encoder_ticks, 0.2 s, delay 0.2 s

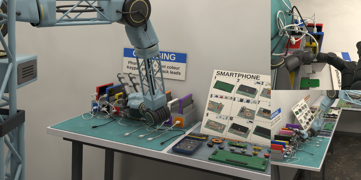R joints 48 80 6 80 -87 -84 21, 782 -304 101, 78 63 2, 0 -3 100, 3, tips 0 -16 156, 30 109 169, 0 10 157, -30 110 169. Torso joints 645. Camera -938 -542 495, 97 10 -20, 12 -99 5
2591,2955,2120,2963,1053,1093,2286,3,0,-16,156,30,109,169,0,10,157,-30,110,169,645

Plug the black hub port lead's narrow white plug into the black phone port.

2586,2964,2123,2938,1056,1095,2298,0,0,-8,152,30,96,176,0,-2,152,-30,100,174,645
